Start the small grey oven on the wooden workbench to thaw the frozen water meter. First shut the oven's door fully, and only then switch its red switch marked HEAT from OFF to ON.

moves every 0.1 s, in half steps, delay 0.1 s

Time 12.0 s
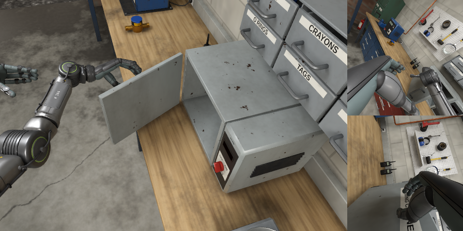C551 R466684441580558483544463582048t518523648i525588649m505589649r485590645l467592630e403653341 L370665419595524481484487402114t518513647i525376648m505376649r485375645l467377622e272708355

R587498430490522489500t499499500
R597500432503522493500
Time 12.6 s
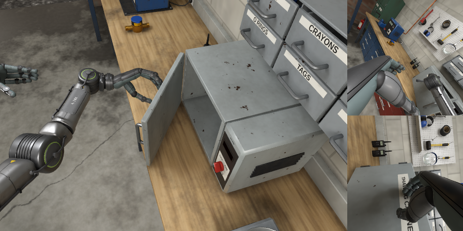C551 R488684427579553470555458572048t518523648i525588649m505589649r485589645l467592630e412654339 L370665419595524481484487402114t518513647i525376648m505376649r485375645l467377622e272708355

R597500474540502494500
R590500481539496496500
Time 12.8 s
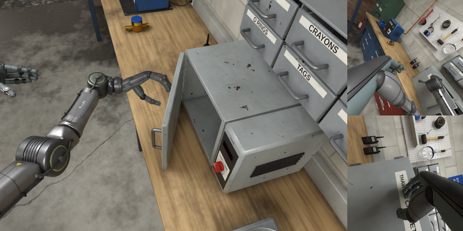C551 R497684425580555474556449566048t518523648i525588649m505589649r485589645l467592630e417655337 L370665419595524481484487402114t518513647i525376648m505376649r485375645l467377622e272708355

R583500487539492496500
R574498492537488497500
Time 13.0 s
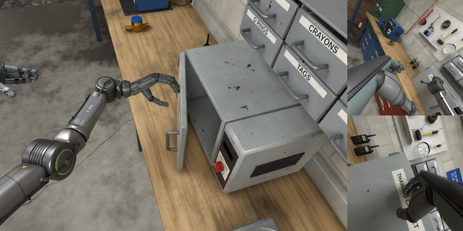C551 R504685424581556481555442560048t518523648i525588649m505589649r485589645l467592630e421656336 L370665419595524481484487402114t518513647i525376648m505376649r485375645l467377622e272708355

R565496497532484497500
R554498496526482496500
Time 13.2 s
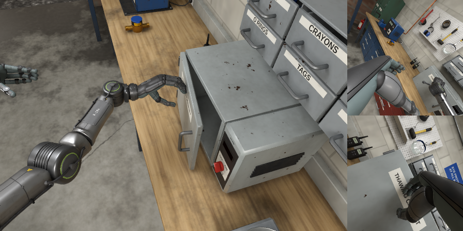C551 R511685425582557490552435555048t518523648i525588649m505589649r485589645l467592630e425657334 L370665419595524481484487402114t518513647i525376648m505376649r485375645l467377622e272708355

R546498496521480496500
R537496495514480498500
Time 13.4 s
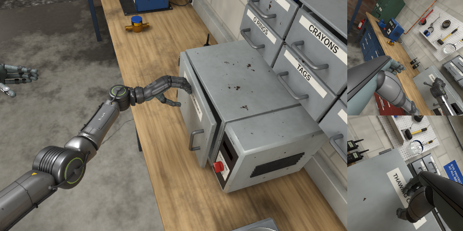C551 R516685426582557498549431553048t518523648i525588649m505589649r485589645l467592630e428659331 L370665419595524481484487402114t518513647i525376648m505376649r485375645l467377622e272708355

R532498493508480497500
R521496492503484497500
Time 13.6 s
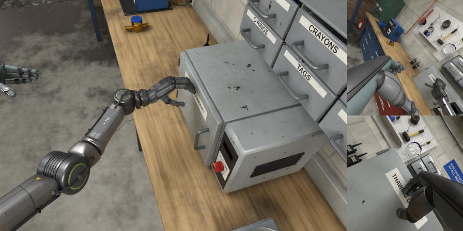C551 R519685426583556505545428553047t518523648i525588649m505587649r485589645l467592630e431661329 L370665419595524481484487402114t518513647i525376648m505376649r485375645l467377622e272708355

R518500490
Ri500503500m500505501
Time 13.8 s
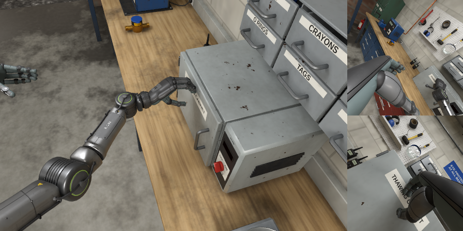C551 R519685426583555510542427555045t518523648i525586649m505584648r485588644l467592630e433665326 L369665418595524481484487402114t518513647i525376648m505376649r485375645l467377622e272708355

Rm500507502 L504500500
R511500494499500502500i500504500m500508502
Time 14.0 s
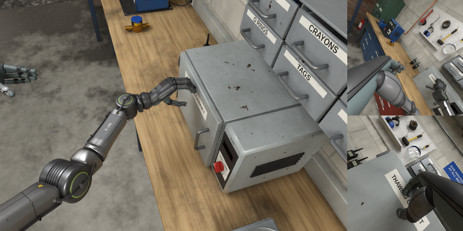C551 R519685426583554510541427555045t518523648i525586649m505584648r485588644l467592630e433666325 L369665418595524481484487402114t518513647i525376648m505376649r485375645l467377622e272708355

Ri500505501m500509502r500502501
Rm500509502r499503501
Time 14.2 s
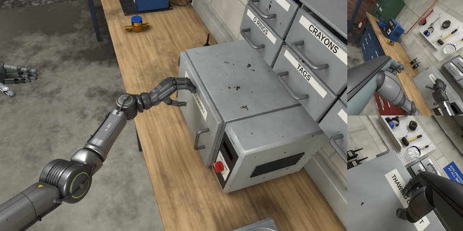C551 R519685426584554511540427555045t518523648i525586649m505584648r485588644l467592630e433666325 L369665419595524481484487402114t518513647i525376648m505376649r485375645l467377622e272708355

R512502492497500503500i501505501m499510502
R508510486488500501500i501506501m499511503
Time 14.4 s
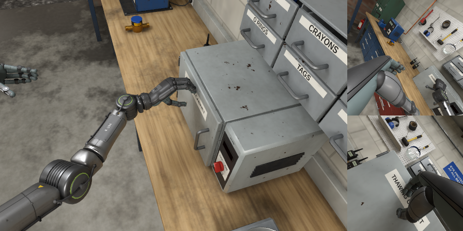C551 R519685426584554511540427555045t518523648i525587649m505585648r485588645l467592630e433666325 L369665419595524481484487402114t518513647i525376648m505376649r485375645l467377622e272708355

R501524478478500499500 L503498497
R495540467467498496500m500511502r500503500
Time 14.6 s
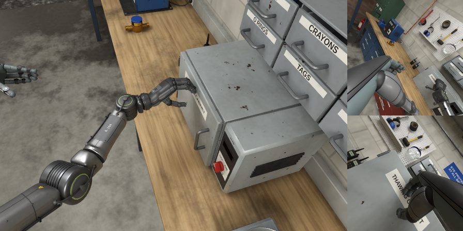C551 R519686426584553510539428557047t518523648i525588649m505587649r485589645l467592630e433667324 L369665419595524481484487402114t518513647i525376648m505376649r485375645l467377622e272708355

R489554456457498494500m500509502r501500500
R484560444447494491500i500499500m500506501
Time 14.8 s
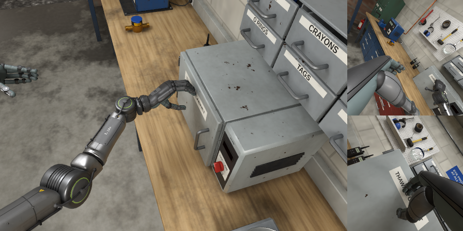C551 R519689423585553505538433563052t518523648i526592650m504593650r485591645l467592630e433669323 L370665419595524481484487402114t518513647i525376648m505376649r485375645l467377622e272708355

R477562435441492489500i499497500m500502501r500498500
R474562422438488487500i499497499m500495499
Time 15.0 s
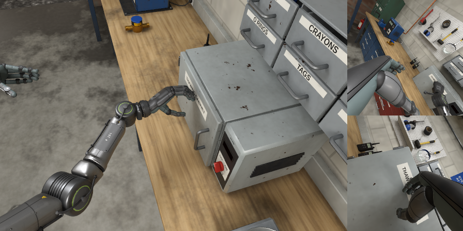C551 R518694419586551499535442573054t518523648i526592650m504597651r485590645l467592630e432674319 L371665419595524481484487402114t518513647i525376648m505376649r485375645l467377622e272708355

R474562416436486486500m500493499 L497498497
R480564408433482487500m500493499 L499498497
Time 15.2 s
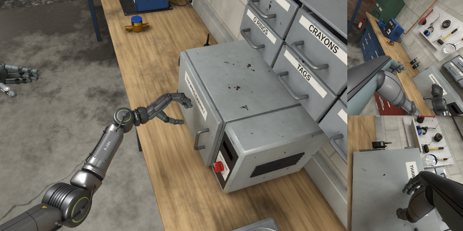C551 R516699412588547493531455584051t518522648i525589649m505594650r485589645l467592630e431681314 L370665419595524481484487402114t518513647i525376648m505376649r485375645l467377622e272708355

R485564403431480487500
R491562395432478485500 L501498498
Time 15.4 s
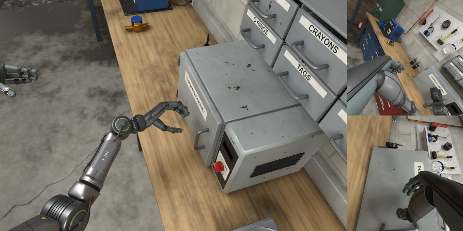C551 R514705405590542489525470592049t518522648i525589649m505590650r485589645l467592630e430688307 L370665419595524481484487402114t518513647i525376648m505376649r485375645l467377622e272708355

R494556392432476485500m500500499
R502550389433474483500
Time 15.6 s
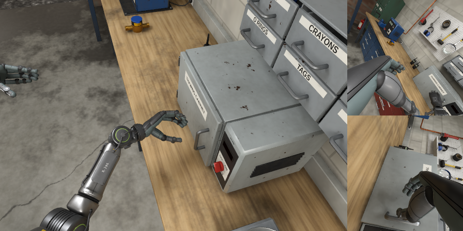C551 R513710397592536488518488598049t518522648i525589649m505589650r485589645l467592630e429695300 L370665419595524481484487402114t518513647i525376648m505376649r485375645l467377622e272708355

R509544388433472483500
R519538390434470481500
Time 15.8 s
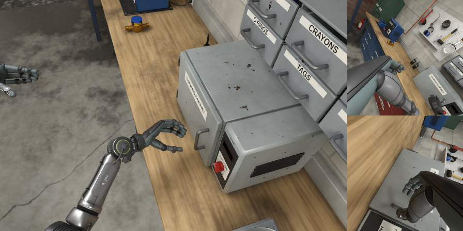C551 R514713388595529489510506599049t518522648i525589649m505589649r485589645l467592630e429700292 L370665419595524481484487402114t518513647i525376648m505376649r485375645l467377622e272708355

R531532393436470482500
R548520399438468481500
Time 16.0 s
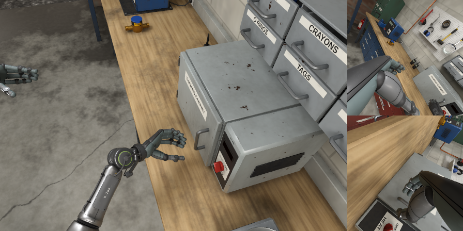C551 R515717379597522492502524597049t518522648i525589649m505589649r485589645l467592630e430704283 L370665418595524481484487402114t518513647i525376648m505376649r485375645l467377622e272708355

R563510405441468480500
R575496417444468479500
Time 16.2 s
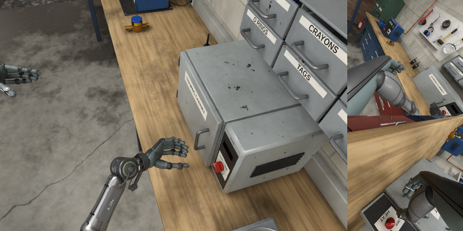C551 R519718371599516498495540591049t518522648i525589649m505589649r485589645l467592630e433706275 L370665419595524481484487402114t518513647i525376648m505376649r485375645l467377622e272708355

R582488432450466480500
R581480447457468483500
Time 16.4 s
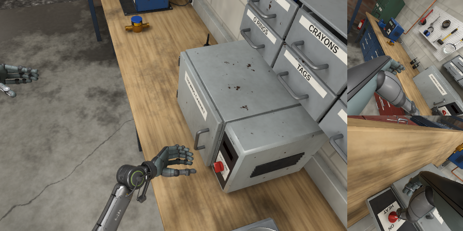C551 R525718365599511505490555583049t518522648i525589649m505589649r485589645l467592630e438706268 L370665418595524481484487402114t518513647i525376648m505376649r485375645l467377622e272708355

R574478459464470488500
R551480475477480492500
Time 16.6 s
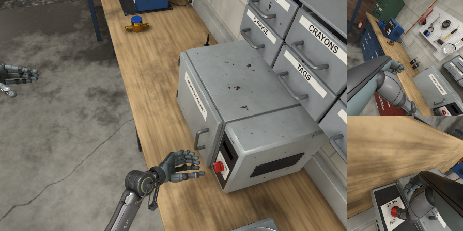C551 R532717361599507514485565575049t518522648i525589649m505589649r485589645l467592630e444703263 L370665418595524481484487402114t518513647i525376648m505376649r485375645l467377622e272708355

R526486486488488497500
hold
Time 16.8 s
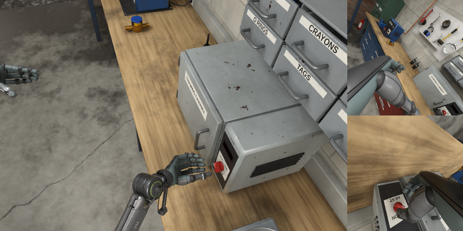C551 R537715359598506519482570569049t518522648i525589649m505589649r485589645l467592630e450700260 L370665418595524481484487402114t518513647i525376648m505376649r485375645l467377622e272708355

hold
hold
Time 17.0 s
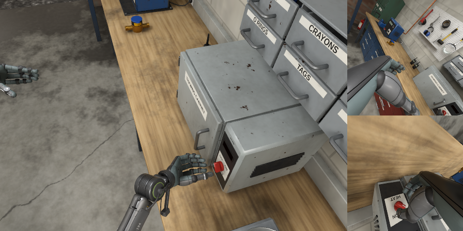C551 R537715359598506520481571568049t518522648i525589649m505589649r485589645l467592630e451699259 L370665418595524481484487402114t518513647i525376648m505376649r485375645l467377622e272708355

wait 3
R496496498
hold
hold
R496496498
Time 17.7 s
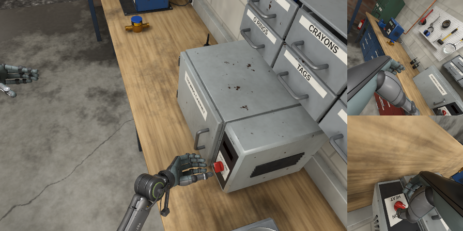C551 R537715359598506520482571568049t518522648i525589649m505589649r485589645l467592630e451699259 L370665418595524481484487402114t518513647i525376648m505376649r485375645l467377622e272708355

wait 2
R509496504t500504499i500497500m500497500r500496500l500496500
R522494510t500506499i500496500m500495500r500494500l500495500
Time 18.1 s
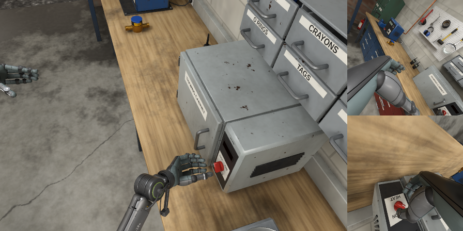C551 R537715359598506520482571568049t518523648i525589649m505589649r485589645l467592630e451700259 L370665418595524481484487402114t518513647i525376648m505376649r485375645l467377622e272708355

R535492514498502499500t500505500i500496500l500495500
R537494515i500496500m500496500r500494500l500495500
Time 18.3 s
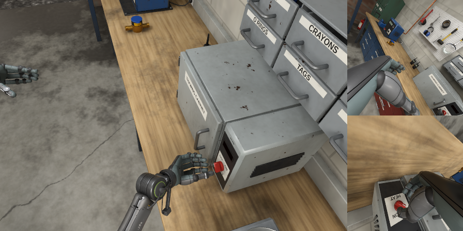C551 R539714360598506520482571568041t518527648i525586649m505585649r485585645l467588630e452699260 L370665418595524481484487402114t518513647i525376648m505376649r485375645l467377622e272708355

R533494510t500503500i500496500m500496500r500494500l500495500
R524494506t500504500i500496500m500496500r500494500l500495500
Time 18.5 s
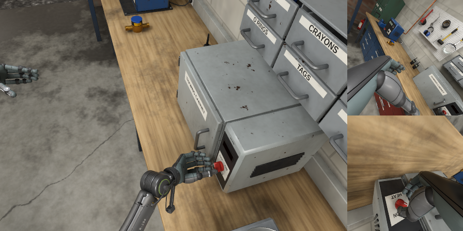C551 R543714361598506519482571568038t518528648i525584649m505583649r485581645l467585630e453697262 L370665419595524481484487402114t518513647i525376648m505376649r485375645l467377622e272708355

R513496501t500504500i500496500m500496500r500494500l500495500
R505496502t500504500i500496500m500496500r500494500l500495500
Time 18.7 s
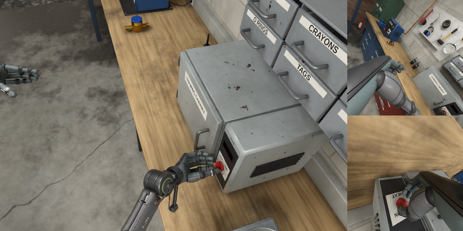C551 R545714362598506519482572568033t518531648i525581649m505581649r485578645l467582630e455696263 L370665419595524481484487402114t518513647i525376648m505376649r485375645l467377622e272708355

Rt500504500i500496500m500496500r500494500l500495500
R500496500504500502500t500504500i500496500m500496500r500494500l500495500
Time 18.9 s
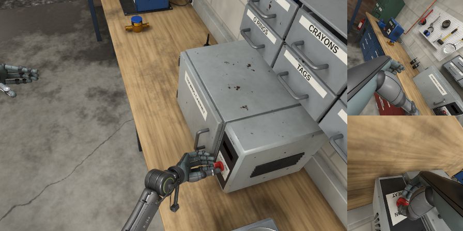C551 R545714362598506519482571568028t518533648i525578649m505578649r485574645l467578630e455695264 L370665418595524481484487402114t518513647i525376648m505376649r485375645l467377622e272708355

R497496501520502505500t499504500i500496500m500496500r500494500l500495500
R497496501540506509500t499504500i500496500m500496500r500494500l500495500
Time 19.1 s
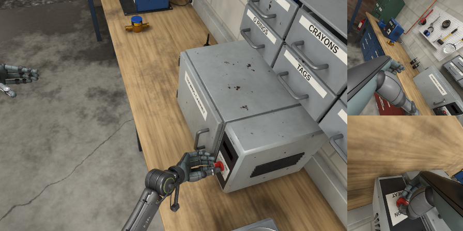C551 R545714362598506519482571568023t518535648i525576649m505576649r485570645l467575630e455695264 L370665418595524481484487402114t518513647i525376648m505376649r485375645l467377622e272708355

R496498500554508511500t500504500i500496500m500495500r500494500l500495500
R497498501561510510500t500504500i500496500m500495500r500494500l500495500
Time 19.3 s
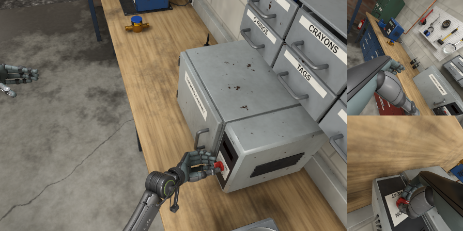C551 R546714362598507518482562577018t518538648i525574649m505573649r485566645l467572630e455695263 L370665418595524481484487402114t518513647i525376648m505376649r485375645l467377622e272708355

R497498501560510508500t500505500i500496500m500495500l500495500
R497498501558510507500t500499500i500496500m501500500l500495500
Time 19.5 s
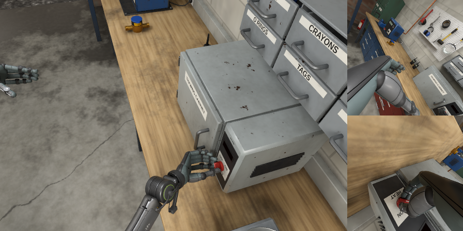C551 R546714362598507516482547587015t517539648i525571649m505571649r485562645l467569630e455696261 L370665418595524481484487402114t518513647i525376648m505376649r485375645l467377622e272708355

R497496501554510507500i500496500m500500499l501496500
R497496501549508509500t502500499i500496500
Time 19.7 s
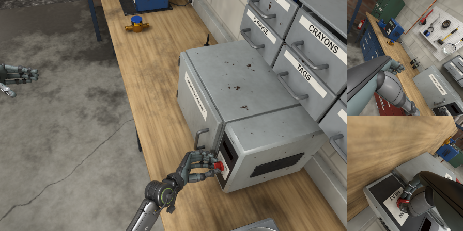C551 R545714363599506514484532594015t516538649i525569649m505572650r485561645l467566630e453698259 L370665418595524481484487402114t518513647i525376648m505376649r485375645l467377622e272708355

R497494501546508510500i500495500
R496494500545508512500i500495500m500499500
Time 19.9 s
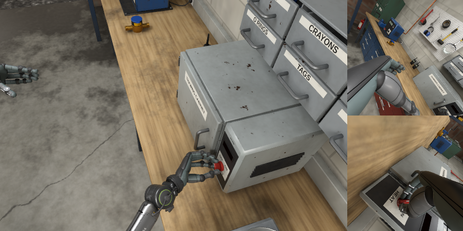C551 R545714363599507513486518597015t516537648i525566649m505573649r485561645l468564630e452699259 L370665419595524481484487402114t518513647i525376648m505376649r485375645l467377622e272708355

R495494502544508514500t501502500i500495500
R496494500542508515500t501511498i500496498m500497499r500503500l500502500
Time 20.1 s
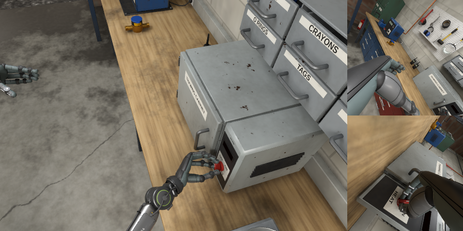C551 R545714363599509512488505599014t517537648i525564650m505573649r485561645l468564630e451700259 L370665418595524481484487402114t518513647i525376648m505376649r485375645l467377622e272708355

R497492501542506515500t503524492i499491495m500493497
R498492499543504517500t504529489i499489494m500492496
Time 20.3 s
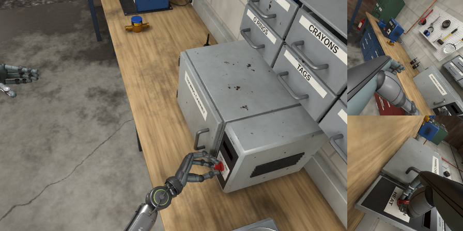C551 R545714363599512511490493599013t517538648i525563649m505573649r485563645l468565630e450700259 L370665418595524481484487402114t518513647i525376648m505376649r485375645l467377622e272708355

R496492498543504517500t503523492i499490495m500493497
R496492498543502517500i500488495m500492497r500499500l500499500
